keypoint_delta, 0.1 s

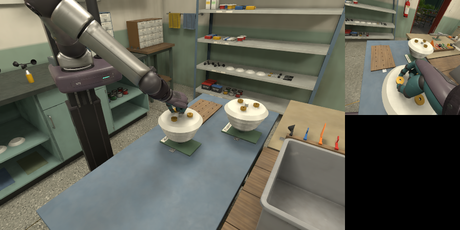R 4 415 736, -9 91 41, 96 -3 28, 8, tips 15 32 123, 22 65 126, 6 44 67, -10 42 59, -21 41 54. Base. Camera 577, -1 51 86, 100 3 0

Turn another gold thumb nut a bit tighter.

R487502501530499509517499497t508527490i499470486m500500500r500500499l501500500 B500500500
